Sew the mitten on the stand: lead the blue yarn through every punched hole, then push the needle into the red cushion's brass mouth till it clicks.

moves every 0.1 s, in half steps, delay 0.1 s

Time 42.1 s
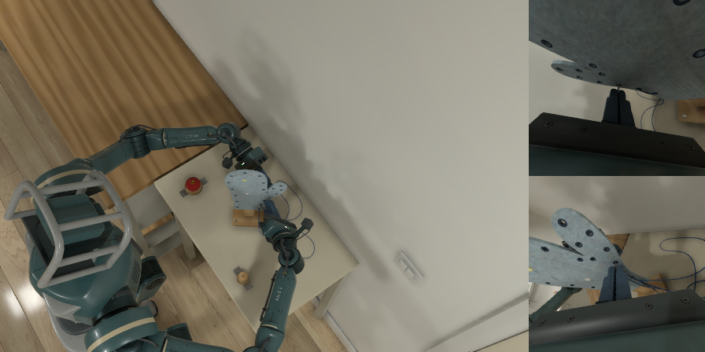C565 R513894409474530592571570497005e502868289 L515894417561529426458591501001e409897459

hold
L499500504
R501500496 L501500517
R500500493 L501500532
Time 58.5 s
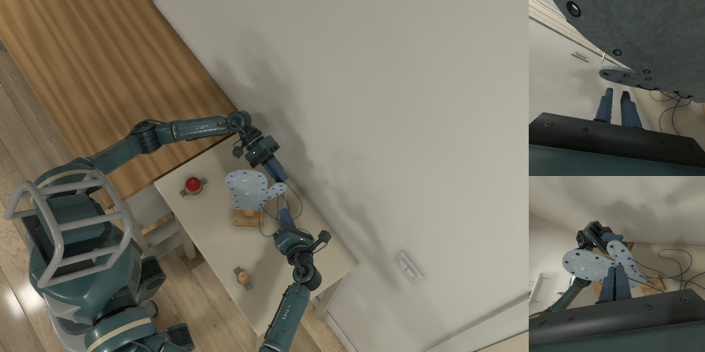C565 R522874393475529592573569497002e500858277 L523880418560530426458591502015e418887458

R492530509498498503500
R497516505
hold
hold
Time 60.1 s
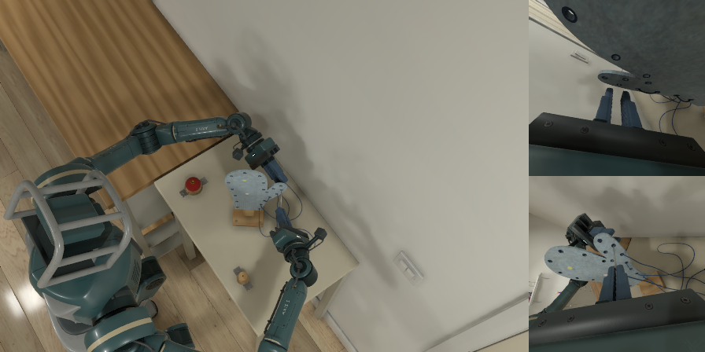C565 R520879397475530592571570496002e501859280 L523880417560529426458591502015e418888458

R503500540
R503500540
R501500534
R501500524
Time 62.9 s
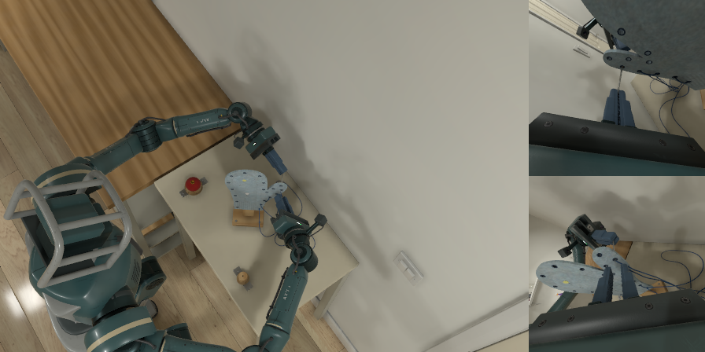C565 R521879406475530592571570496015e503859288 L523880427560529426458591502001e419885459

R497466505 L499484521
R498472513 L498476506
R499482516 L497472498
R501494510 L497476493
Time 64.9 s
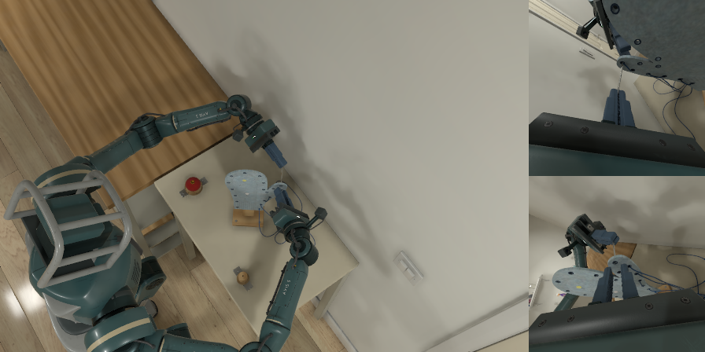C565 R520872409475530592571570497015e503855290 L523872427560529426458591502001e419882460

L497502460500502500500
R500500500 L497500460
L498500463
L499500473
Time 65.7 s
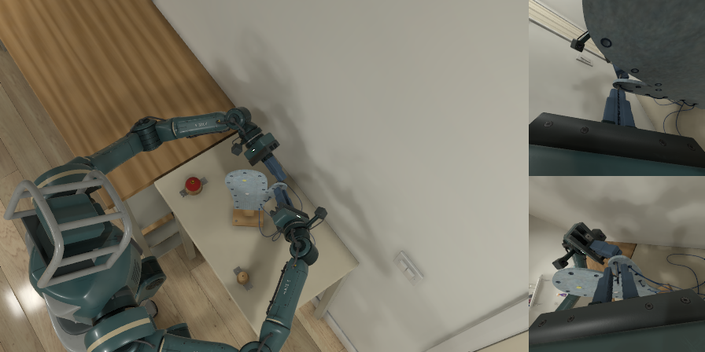C565 R520872409475530592571570497015e503855290 L522872417560529425458591502001e419884459

hold
hold
hold
hold
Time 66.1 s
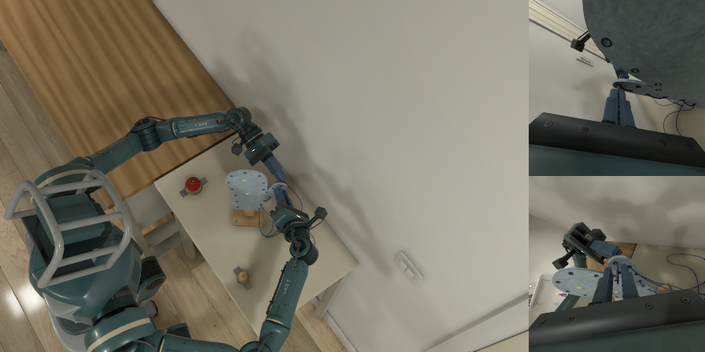C565 R520872409475530592571570497015e503855290 L522872417560529425458591502001e419884459

hold
hold
hold
hold
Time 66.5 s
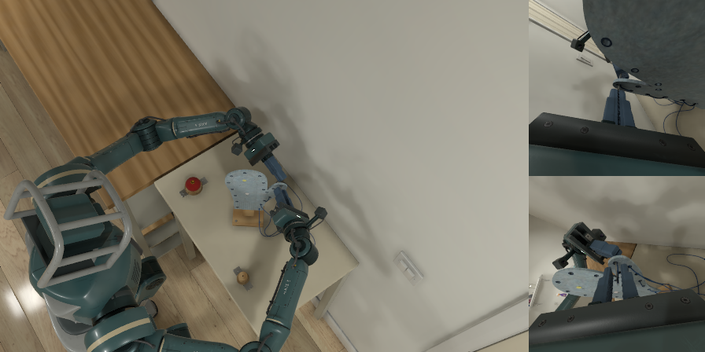C565 R520872409475530592571570497015e503855290 L522872417560529425458591502001e419884459

hold
hold
hold
hold
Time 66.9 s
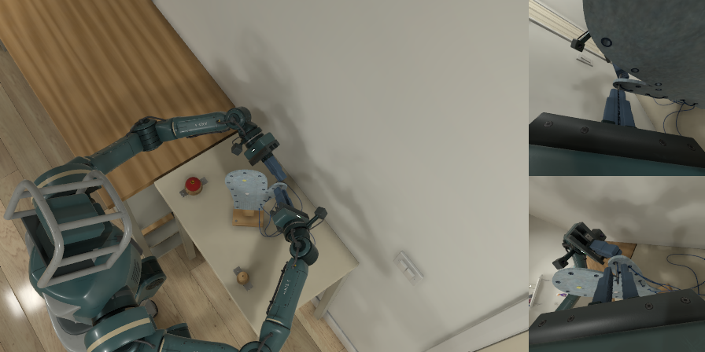C565 R520872409475530592571570497015e503855290 L522872417560529425458591502001e419884459

hold
hold
hold
hold
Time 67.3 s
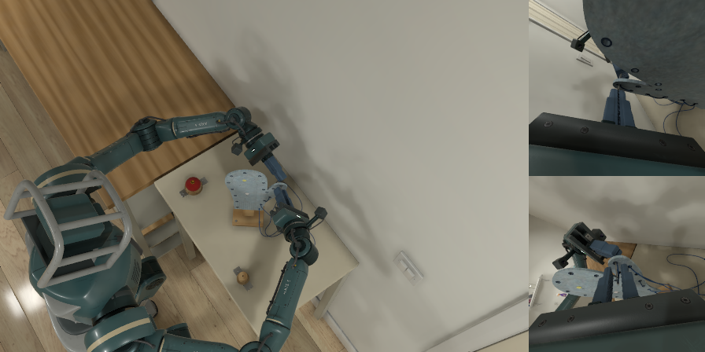C565 R520872409475530592571570497015e503855290 L522872417560529425458591502001e419884459

R500500500501500498485
hold
hold
hold
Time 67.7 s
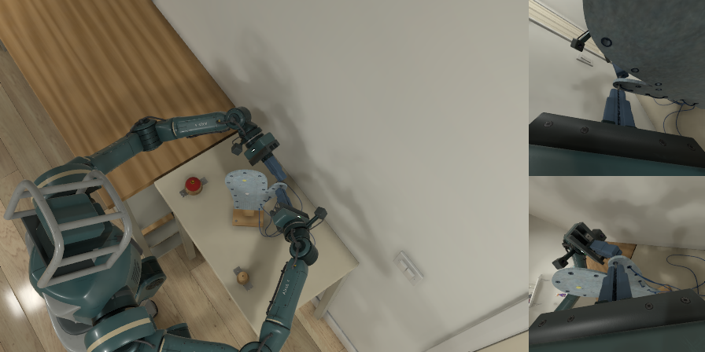C565 R520872409475530592571570497002e503856290 L522872417560529426458591502001e419884459

L498500499500500500514
hold
L500500500
hold
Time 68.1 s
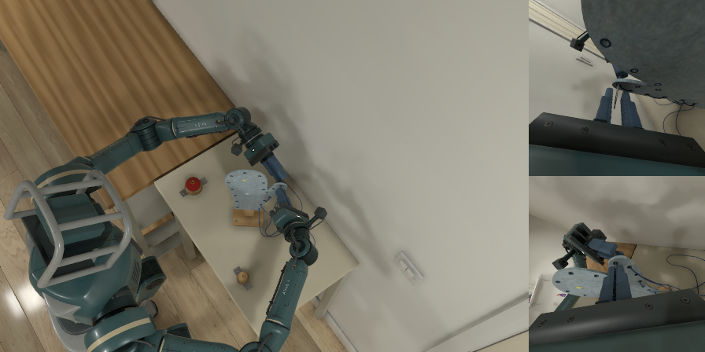C565 R520872409475530592572570497002e503856290 L522873417560529426458591502015e419884459

hold
R499500490 L501500506
R498500475 L500500512
R499500458 L501500517
R498500448 L497502522
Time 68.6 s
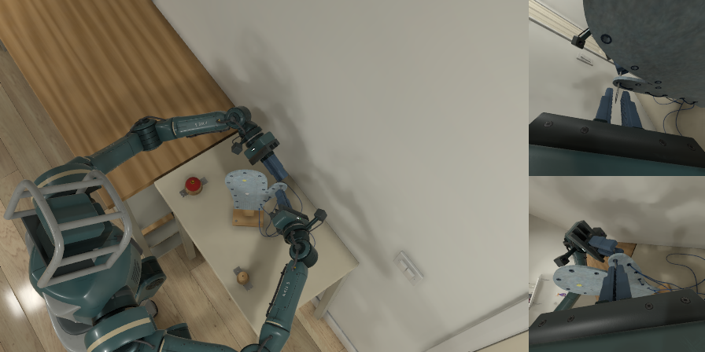C565 R520872406475530592572570497002e502856286 L522873418560529426458591502015e419884459

R497500446 L494508527
R500494450502500501500 L490512529500498500500
R518462454507504497500e487488461 L486518522
R536426456513508492500e489478466 L480522513
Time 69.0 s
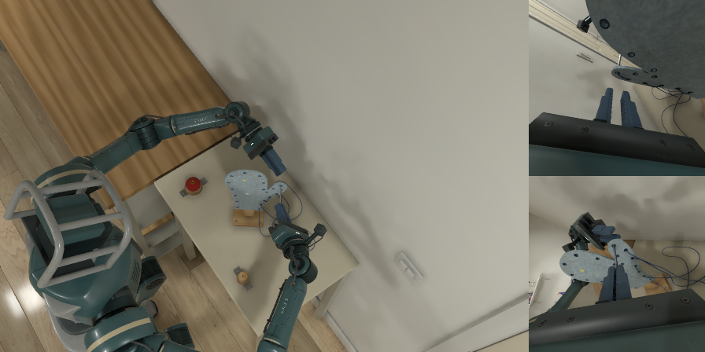C565 R520871395475529593571570497002e500855276 L521874424561529426458591502015e416885460

R545400465518512488500 L481522504
R546394470518514488500 L486514500
R544390474519514489500 L494508498
R541390474520512487500
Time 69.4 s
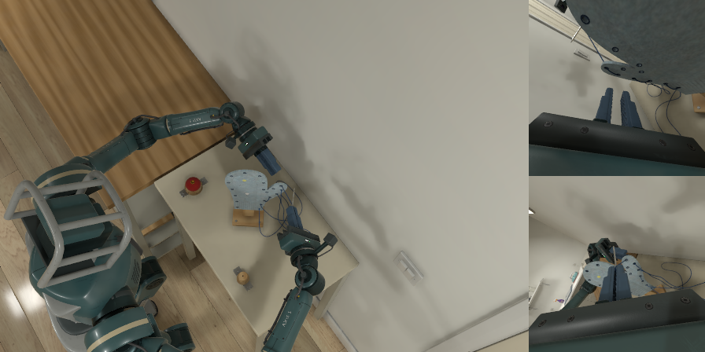C565 R529851387486520597577564498002e497851271 L517878425561529426458591502015e413888462

R539390470523512486500
R534390467522514488500
R529390464522514488500
R525388462522512488500e494474491
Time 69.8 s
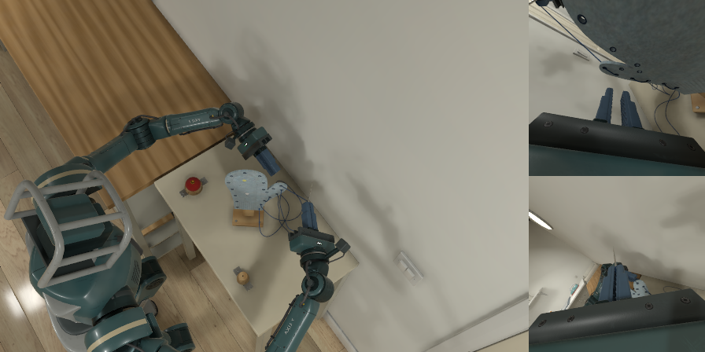C565 R536828381496505600582557500002e496848269 L517878425561529426458591502015e413888462

R525390459522512488500
R520390455522512488500
R515390452522512488500
R510392449522510488500
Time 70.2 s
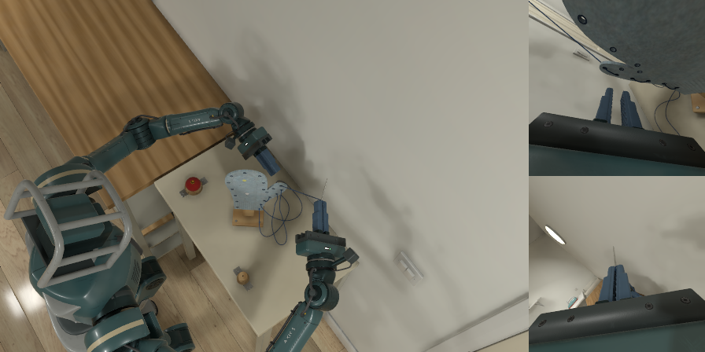C565 R540807373503492600587550501002e495844267 L517878425561529426458591502015e413887462

R506392447524510489500
R503394445524510489500
R501396441524510489500
R497396436524508489500
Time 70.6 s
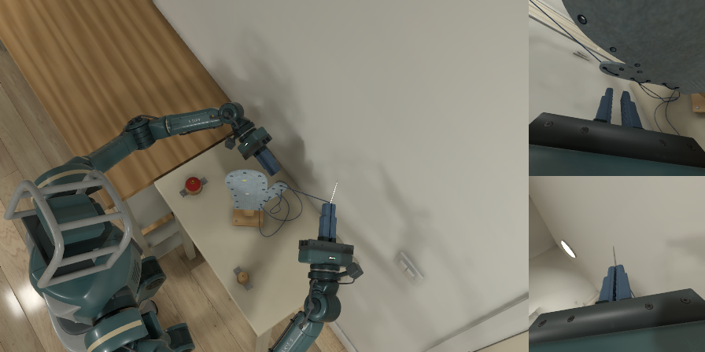C565 R542782361510474596591542502002e493840265 L517878425561529426458591502015e413887461

R492400432523508491500
R488402430523508491500e487480487
R485404428524508489500
R483406427525508490500
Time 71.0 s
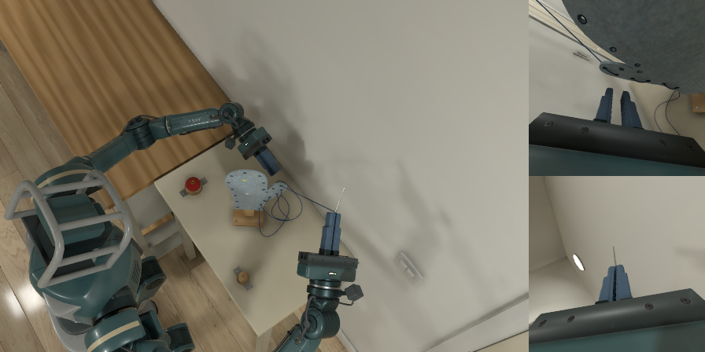C565 R540761346513458590594535503002e491836263 L517878425561529426458591502015e413887461

R480410425524506492500
R478414421524506492500
R473416418525506490500
R472418415525506490500
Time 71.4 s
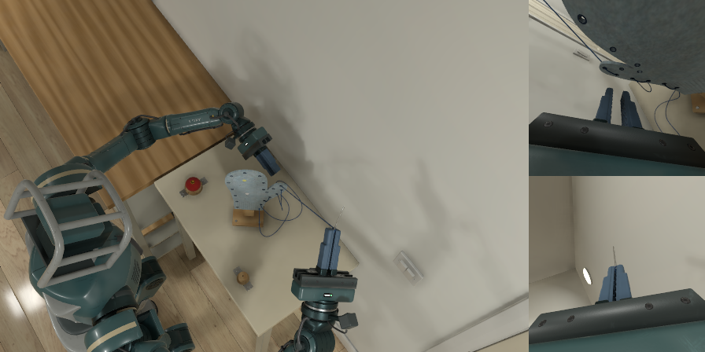C565 R536745333513444582596529504002e490834262 L517878425561529426458591502015e413887461

R469422413525506490500
R465426410524504492500
R464430409524504492500
R462434408524504492500
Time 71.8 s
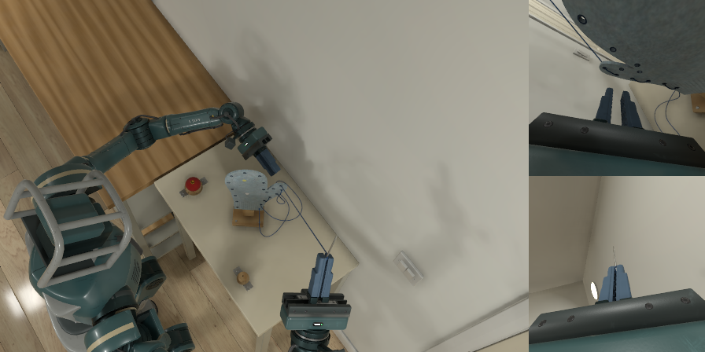C565 R529727312512428568598521505002e487831260 L517878425561529426458591502015e413887461

R463442414524504492500
R466452420522502493500
R474464438516502494500
R482474455512500496500
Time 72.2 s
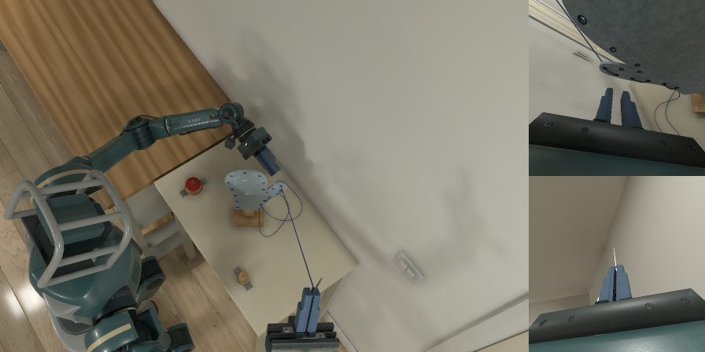C565 R521716294509418556599515505002e485829259 L517878425561529426458591502015e413887461

R489486476
R495496492503500499500
hold
hold
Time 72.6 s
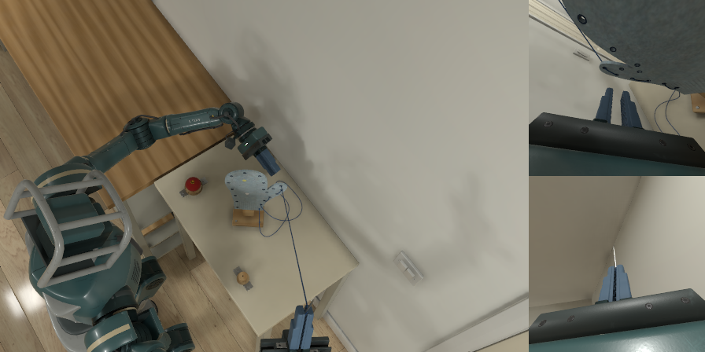C565 R519713290508415553599513506002e485829258 L517878425561529426458591502015e413887461

hold
R505502525497498501500
R510506550492496502500e502490508
R513512583486494503500e505488515
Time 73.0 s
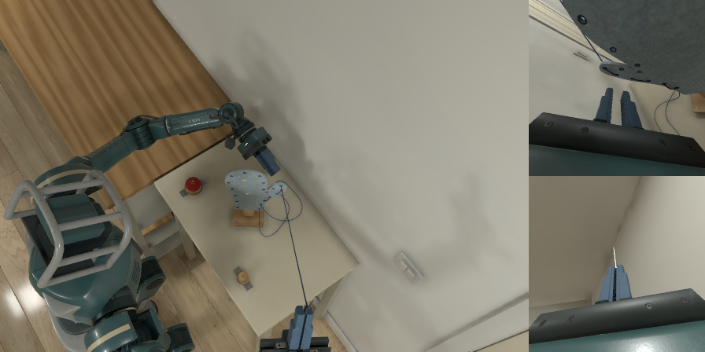C565 R520714293508416554599513506002e485828260 L517878425561529426458591502015e413887461

R512516599483494503500e509488523
R513520611482494502500e516490534
R513524611482494502500
R510528612481492504500
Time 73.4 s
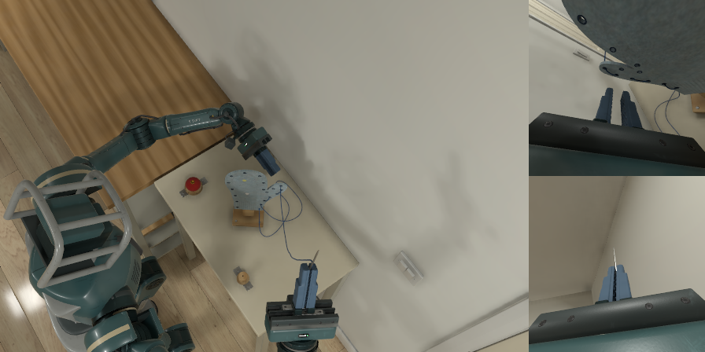C565 R522716310507422562598516509002e487826264 L517878425561529426458591502015e413887461

R508532608481492504500
R506538607479492503500
R505542606479492503500
R502546602480494501500
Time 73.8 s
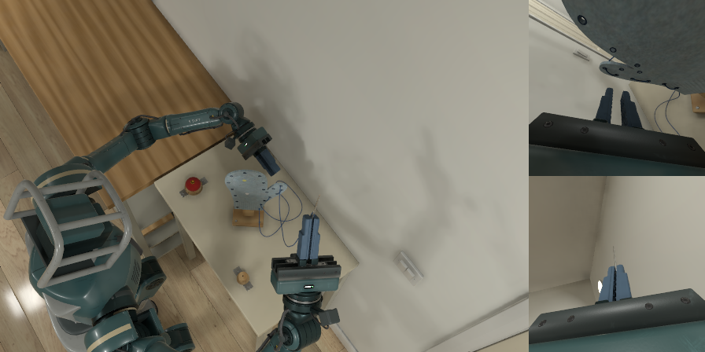C565 R524724336505433574597520512002e491824273 L517878425561529426458591502015e413887461

R504552600482494502500
R504560596481494504500
R504566593478492505500
R503574586476492504500
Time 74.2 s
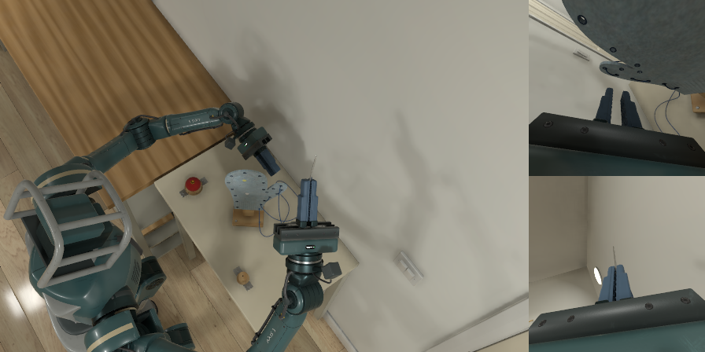C565 R525735357502444583596524513002e493825278 L517878425561529426458591502015e413887461

R506580583478494505500
R507588574478494505500e507510507
R507592567477494506500
R508596558477494506500
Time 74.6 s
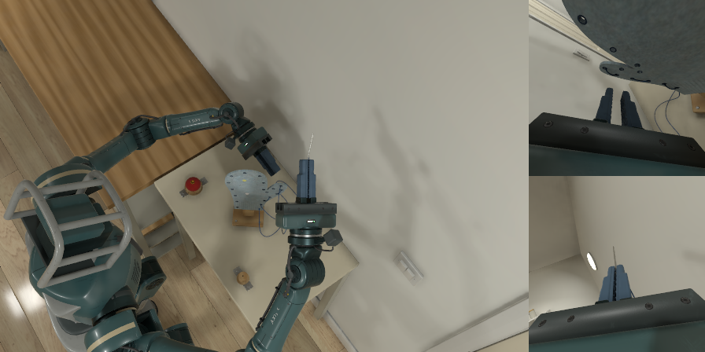C565 R526750372500457590595529514002e495827280 L517878425561529426458591502015e413887461

R510600554477494506500
R510604547477494506500
R507606540476494508500
R504608534477494509500
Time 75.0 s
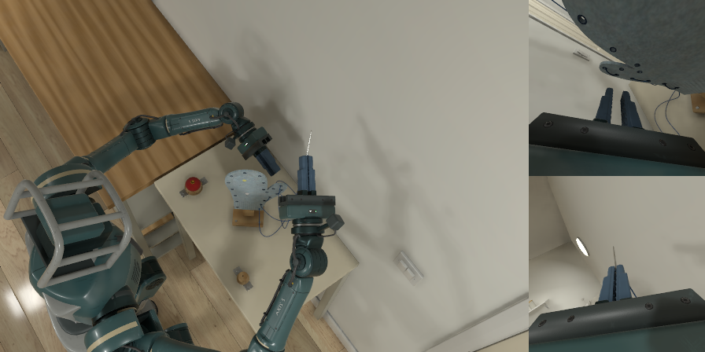C565 R528774385497474597592537512002e497833281 L517878425561529426458591502015e413887461

R504608531477494509500
R504612527477496509500
R500612522477494509500
R496612517479494510500
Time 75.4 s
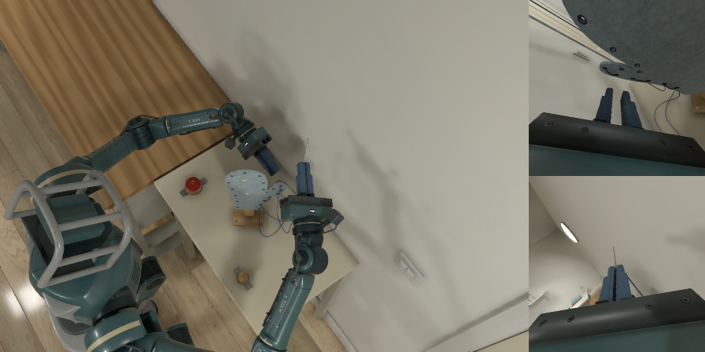C565 R529797391495490599589544509002e498838279 L517878425561529426458591502015e413887461

R494614513479494510500e502520489
R492612509479494510500e500518488
R488612507481492511500e501520491
R485614505480492513500e501522491
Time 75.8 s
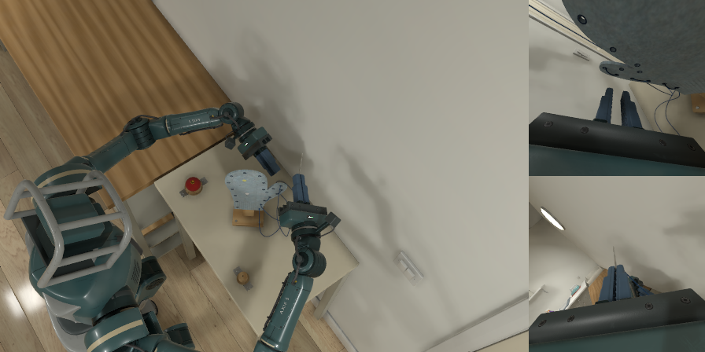C565 R528818394491502600586551507002e499842278 L517878425561529426458591502015e413887461

R484612502480494513500e501522491
R479610499480494513500 L499500494
R476610496481492511500 L499500490
R473610494481492511500 L498502484
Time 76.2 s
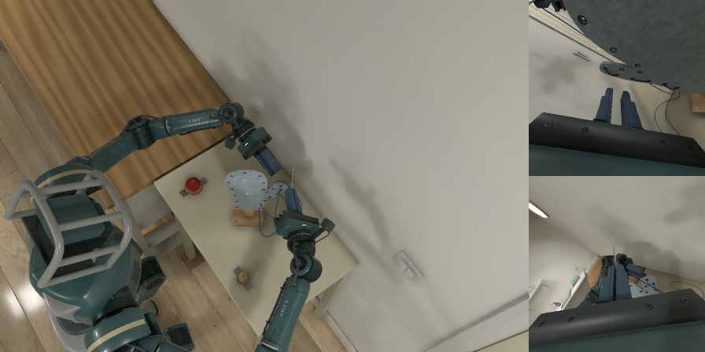C565 R523844394484517597579561502002e499848275 L517878424561529426458591502015e413888461

R472608496482492512500 L500500478
R472596496484492513500 L498500475
R473584497486494510500 L499500476
R478568500490496508500 L498502482
